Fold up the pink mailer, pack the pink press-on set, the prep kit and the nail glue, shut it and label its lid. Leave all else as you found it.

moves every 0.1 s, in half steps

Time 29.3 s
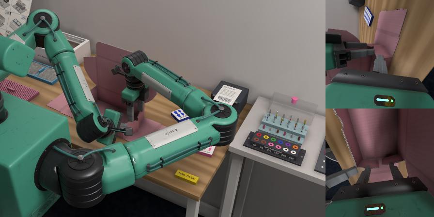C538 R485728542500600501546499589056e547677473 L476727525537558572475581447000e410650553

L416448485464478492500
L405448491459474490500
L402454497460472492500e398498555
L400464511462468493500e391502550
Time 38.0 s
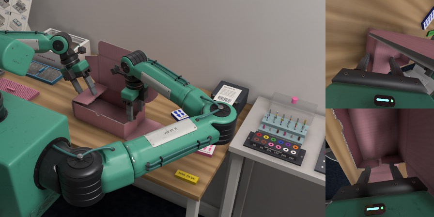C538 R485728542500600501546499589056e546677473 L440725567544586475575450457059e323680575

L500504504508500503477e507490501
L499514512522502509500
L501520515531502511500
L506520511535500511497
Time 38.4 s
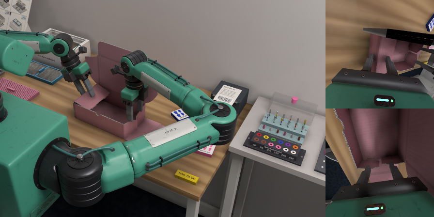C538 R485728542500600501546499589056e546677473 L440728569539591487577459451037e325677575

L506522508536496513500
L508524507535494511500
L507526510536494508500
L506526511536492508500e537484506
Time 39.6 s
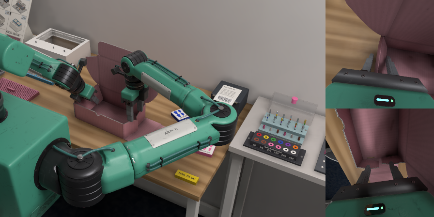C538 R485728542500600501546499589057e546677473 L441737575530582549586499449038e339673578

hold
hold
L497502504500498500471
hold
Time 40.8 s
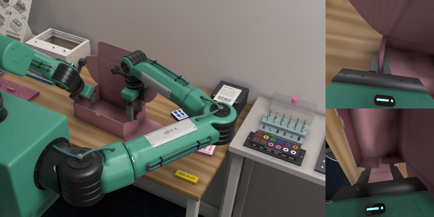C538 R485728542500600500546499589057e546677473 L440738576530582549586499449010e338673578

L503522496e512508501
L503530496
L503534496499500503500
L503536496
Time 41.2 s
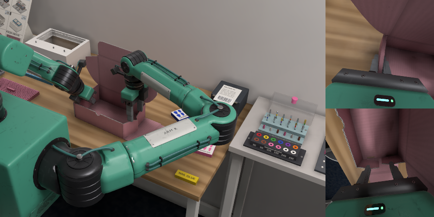C538 R485728542500600501546499589057e546677473 L440739576530581550586500449010e339673578

L503536496
L504534498
hold
hold
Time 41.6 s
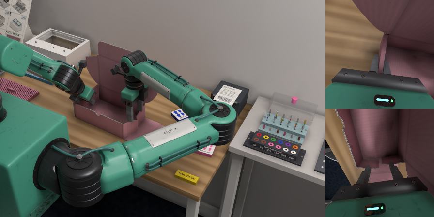C538 R485728542500600501546499589057e546677473 L440740576528583548586500450010e339674578

hold
R500490496498500501460 L506520499
R501466493498504501460 L506514499
R514454484500524500460 L504512500
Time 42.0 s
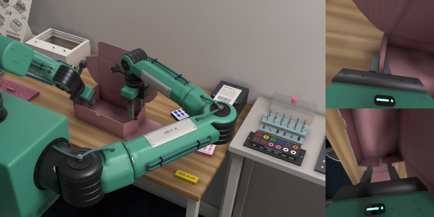C538 R485725542500600500547500588034e546676473 L440740576528583548586500449010e339674578

R528460472500546500466
R539476466502560499500
R542492467500566500500e523494454
R542498469500566500500e520492456
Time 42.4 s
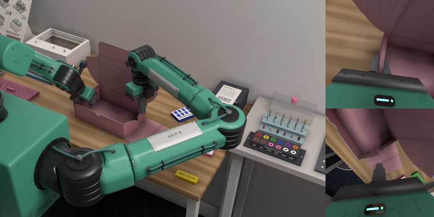C538 R493719535500600500579500561000e551673464 L441740576529583548586500449009e339674578

R541500470500566500500
R541504470500566500500
R542510472500566500500
R540520477499566498500
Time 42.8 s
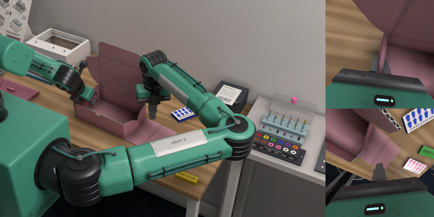C538 R500720530500600501598500521000e555674453 L441740576529583548586500449009e339674578

R538532482499566498500
R536550488500566500500e509514470
R533564494500564500500
R527562500500552500500
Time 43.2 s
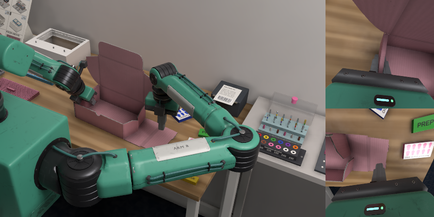C538 R510730526500600500594500466000e558677447 L441740576529583548586500449009e339674578

R518552504500538500500
R510528502500520500500
R502508499500506500500
hold
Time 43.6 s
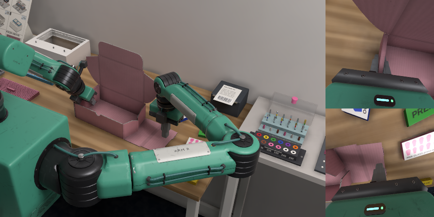C538 R512738527500600500586500449000e558680446 L441740576529583548586500449009e339674578

hold
R504516491500500500500
R511530483500502500500
R526524477
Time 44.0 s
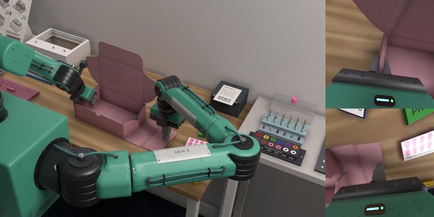C538 R513740525500600500586500449000e558682444 L441740576529583548586500449009e339674578

R533512476
R521510484
R506512495
R498508501
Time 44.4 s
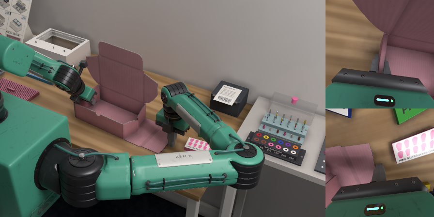C538 R518744522500600500586500449000e559683439 L441740576529583548586500449009e339674578

R495502503
R493500504
R493498504501500502500
R495492503505500509500
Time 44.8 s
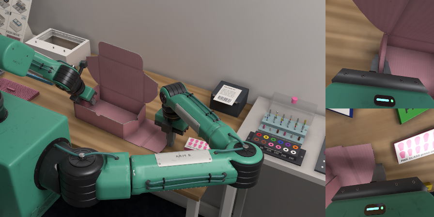C538 R517744522500600500586500449000e559683440 L441740576529583548586500449009e339674578

R498484501511500517500
R496480502515500524500
R493476504517500529500
R489470506518500531500
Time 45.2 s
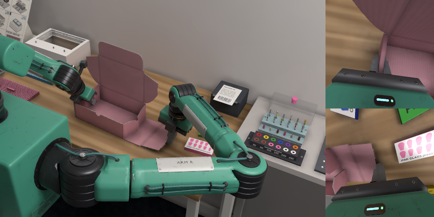C538 R517741523486599508585517449000e560685431 L441740576529583548586500449009e338674578

R484468508518500531500e503500462
R475470513519500533500
R469472518520500530500
R464482521513500520500
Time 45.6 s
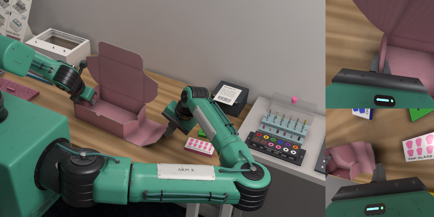C538 R513733525461589524576546454000e561685423 L441740576529583548586500449009e338674578

R460490523
R462506522502500504500
R463518519503500505500
R468508517507500514500
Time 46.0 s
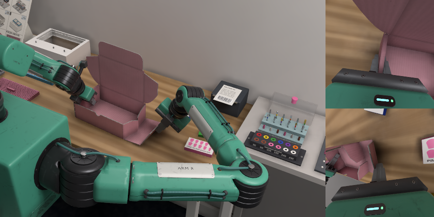C538 R506733529457586526574550455000e560687427 L441740576529583548586500449009e339674578

R466490518512500519500
R479490511509500513500
R490496503
hold
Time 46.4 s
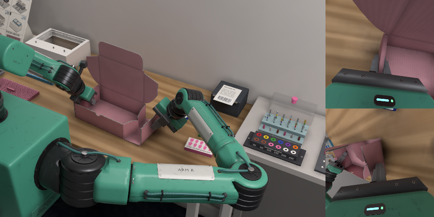C538 R502732532449580531569560459000e560689427 L441740576529583548586500449009e338674578

hold
R497500499500500500540
R497500499500500500540
R497500499500500500540
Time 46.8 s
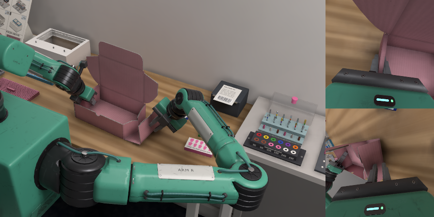C538 R502733532449580532568560459025e560689427 L441740576529583548586500449009e338674578

R500500500498500501534
hold
R498498501
R496500500503500501500
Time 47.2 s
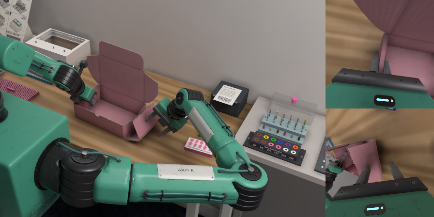C538 R502733532448580531568560458059e560690427 L441740576529583548586500449009e339674578

R492508502509500513500
R487516505515500524500
R479514511515500524500
R467506519509500518500e498516513
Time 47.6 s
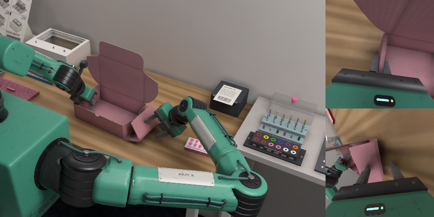C538 R500735533440571537560571463059e560694424 L441740576529583548586500449009e338674578

R464492521505498509500
R465480520
R471476517499500498500
R474474516497500495500
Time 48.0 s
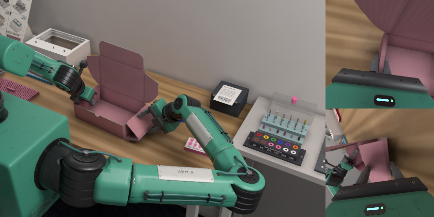C538 R493733537435566539556575466059e560694429 L441740576529583548586500449009e338674578

R475474513495500491500
R472474515494500488500
R465476516493500486500
R460480519492498489500
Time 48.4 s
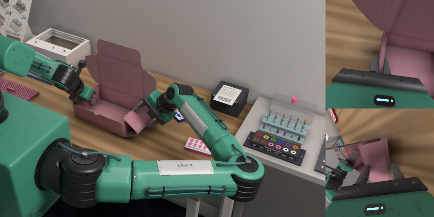C538 R489727540443574535564567461059e559689436 L441740576531583547585498448009e337674578

R466492518491500487500
R473494517490500485500
R473496517491500482500
R476500515490500480500e485468557
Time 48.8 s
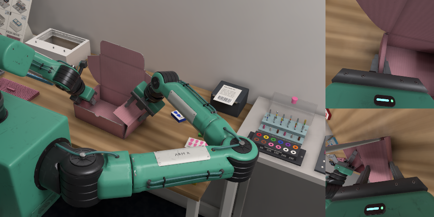C538 R482725544452583529571556457059e557685449 L441740576529583548586500449009e338674578

R486502507493500486500e487478540
R495500503
hold
hold
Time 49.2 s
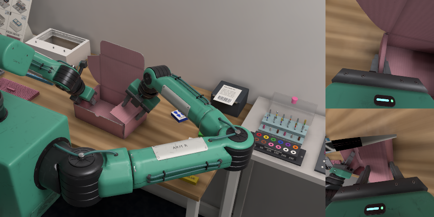C538 R480726545458587526574550455059e555682453 L441740576529583548586500449009e339674578

hold
hold
R498500501
R498502501
hold
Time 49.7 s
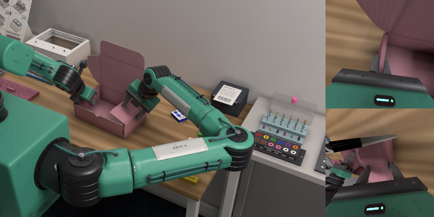C538 R480726545458587526574550455059e555682453 L441740576529583548586500449009e339674578

hold
hold
R508510498502500486477
R514518497503502471500
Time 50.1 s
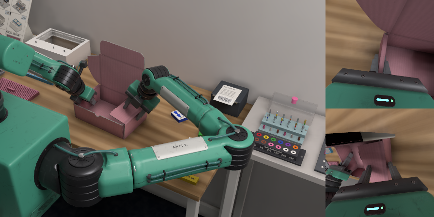C538 R482727545464589527578545456041e555682454 L441740576529583548586500449009e339674578

R513520502507504465500
R508520507507504462500
R505522509507504462500
R506526511507506462500
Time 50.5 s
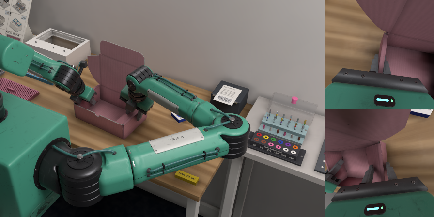C538 R483731546490594533586525455036e553677460 L441740576529583548586500449009e339674578

R509528509508508464500
R513526507511508465500e481486537
R514524506512508467500
R517518507515510468500
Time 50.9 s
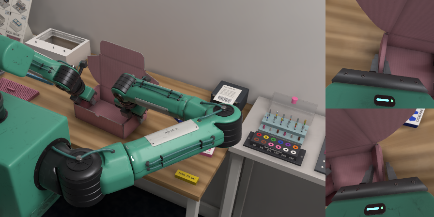C538 R485737548516590541587507451036e549675468 L441740576529583548586500449009e339674578

R517512507518508470500
R516506505518506477500
R512504501511504487500
R509504500503502494500
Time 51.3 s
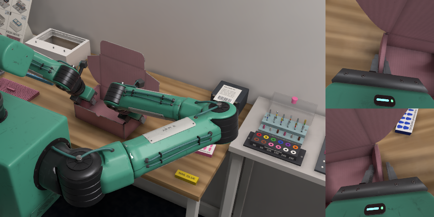C538 R487737549529582550586501448037e547675471 L441740576529583548586500449009e339674578

hold
L500512500
R506504499497502499472
hold
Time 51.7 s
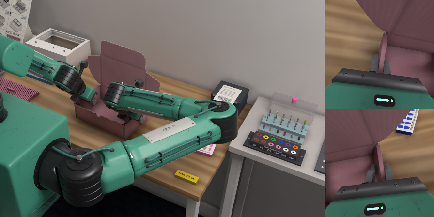C538 R487737549529582550586501449026e547675472 L441740575529583548586499449009e339674578

hold
R510506497498502496500
hold
hold
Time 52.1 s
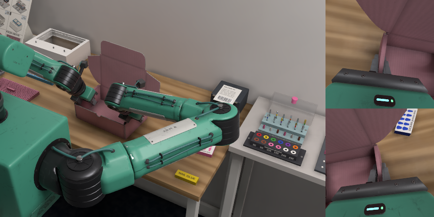C538 R488737549528581551586502448013e548675470 L441740575529583548586500449009e339674578

hold
R501518502496502497495
R499528503496502497504
R499536503
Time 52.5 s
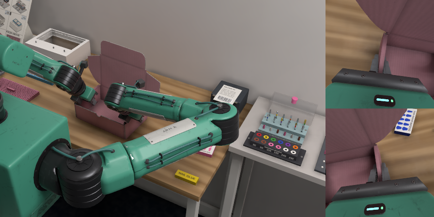C538 R488737549530581551585501448012e548675471 L441740575529583548586500449009e339674578

R497542504
R497544504
R497536504
R497534504
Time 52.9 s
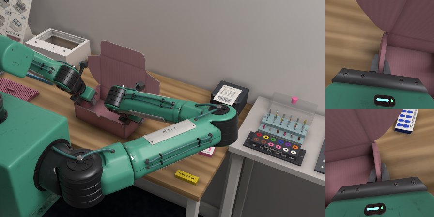C538 R488740549529582550586501448011e547677471 L441740576528583548586500449009e339674578

hold
R497532504
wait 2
R497534504
R497538504e495516512
R498538505e496514509
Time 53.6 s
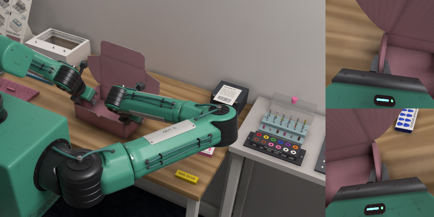C538 R488740549529582549586501448010e547677471 L441740576528583548586500449009e339674578

R498538505e496518509
R498538505e495520512
hold
hold
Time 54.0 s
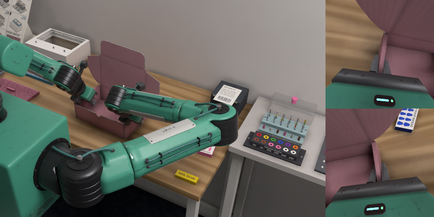C538 R488741548529583548586501448010e547677472 L441740576528583548586500449009e339674578

hold
R498540505
R498544505
R498546505
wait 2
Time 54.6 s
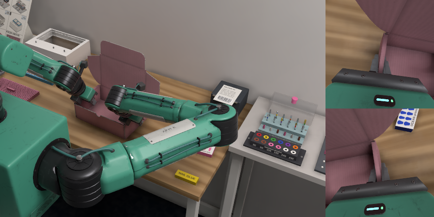C538 R488741548528583548586501448010e547677472 L441740576528583548586500449009e339674578

R501528506503500496492
R501512506
R501500506
R501490506504500495504
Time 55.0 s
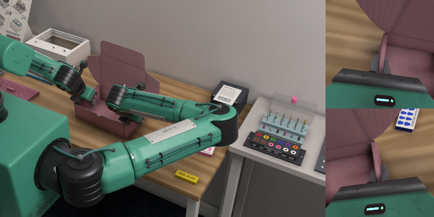C538 R488741549528583547586500449009e547677471 L441740576528583548586500450009e339674578

R497488504
R499490503505502497504
hold
R499496503
hold
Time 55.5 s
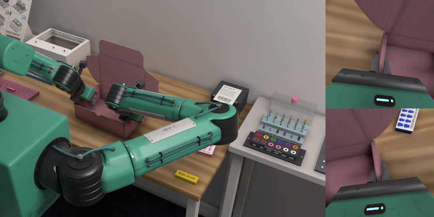C538 R488740549529583548586500449009e547676472 L441740576529583548586499450009e339674578

hold
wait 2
R499506503
R499514503e495504507
R499518503e495510507
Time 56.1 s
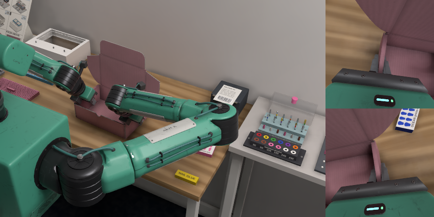C538 R488741549528583548586500449009e547676471 L441740576528583549586500450009e339674578

R498520501e497516506
R500522500e495514507
Re497512506
hold
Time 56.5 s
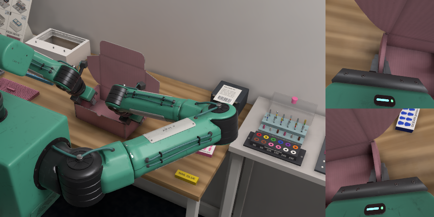C538 R488741549528583547586500449009e547676472 L441740576528583548586500450009e339674578

hold
hold
R500500500500500500500 L500500500500500500500
hold
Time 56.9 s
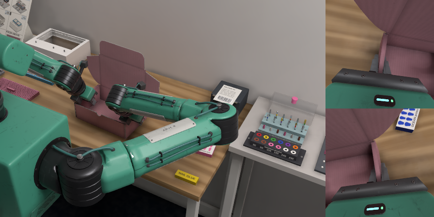C538 R488741549528584547586500449009e547676471 L441740576528583548587500450010e339674578

hold
hold
R499498498500500500500 L499498498500500500500
hold
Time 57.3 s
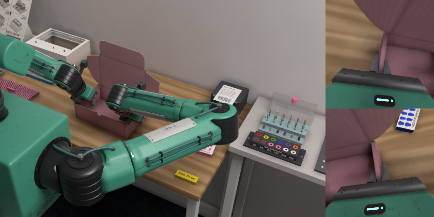C538 R488741549528584547586500449009e547676471 L441740576527584547587500450009e339673578

hold
hold
hold
R499498498500500500540 L499498498500500500525
R499498498500500500540
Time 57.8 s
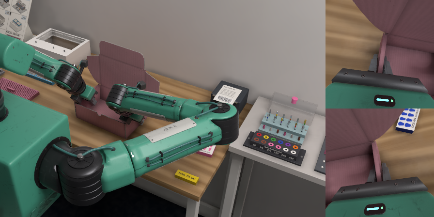C538 R488740549527584548586501449026e547676471 L441740576528584547586500450026e339673578

R499500498500500500540
R499502498500500500530
hold
hold
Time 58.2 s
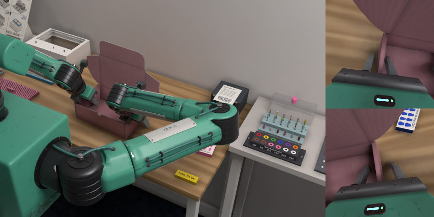C538 R488740549527584547586501449066e547676471 L441740576528584547586500450034e339673578

R497492495499502498500 L497490495
R493476486492502502500 L493472486493500504500
R488450477482500509500 L485444476482500509500
R487420471476498515500 L482420469474500516500
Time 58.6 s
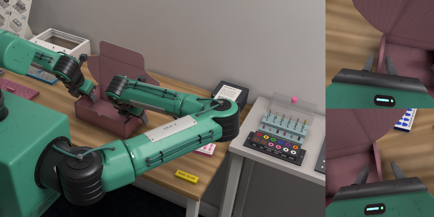C538 R486733546524589539586500449066e548673471 L439731572523589540586500450034e338670577

R499408464467498519500 L469412475469500518500
R523414457458498524500e513456464 L452416491464498521500e469456489
R550434454457490525500 L435430509460502523500e455470487
R574454452459476521500 L422444527462512522500e446490487
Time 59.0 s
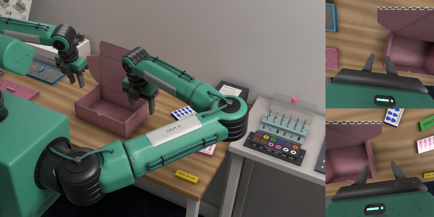C538 R494716536506599512589500455066e551664462 L427715572509599514585500448034e331660575

R584474458467460515500 L418454538470528516500e441500486
R581488469481442507500 L422456541481548507500
R573496476492432502500 L430458539489562501500
R569498477497428499500 L440462536495568496500
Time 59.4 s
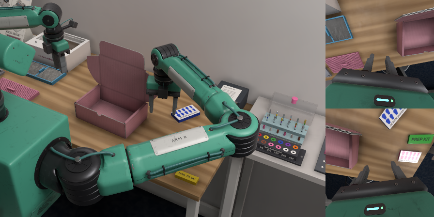C538 R511714530499600500600501498066e556666450 L411705581506600498560495420034e317661571

R568498478500428500500 L450466530498564492500
R564500476500428500500e512510458 L457470527498558492500
R564500476502426499500e509502457 L469478518500544496500
R563498474502428499500 L486490507
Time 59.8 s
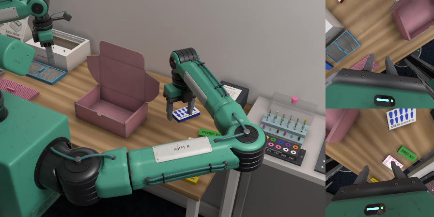C538 R524714526499600500590500544066e559668440 L404700586509599495527492404034e309663568

R565502473500428500500 L496498500500504500500e500498500
R564510471500428500500 Le503494501
R559530474500432500500
R549558477500440500500
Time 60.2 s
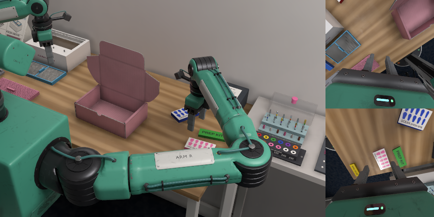C538 R539719520499600500549501587066e560672430 L403700586509599494526492404034e308663568

R535572484501458497500
R516570492501480497500
R503548496500494500500
R499520498
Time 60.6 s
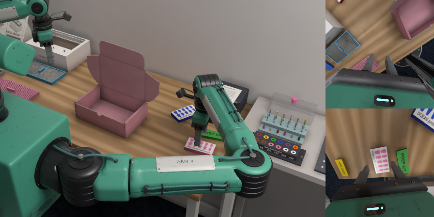C538 R543732518500600500536500593066e561677427 L403700586509599494526492404034e309663568

hold
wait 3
R497496499
L496498497
hold
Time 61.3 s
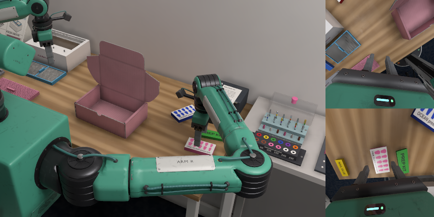C538 R543732518500600500537500593066e561677427 L403700586509599494526492404034e308663568

hold
hold
R502524499
R506548499500498500500
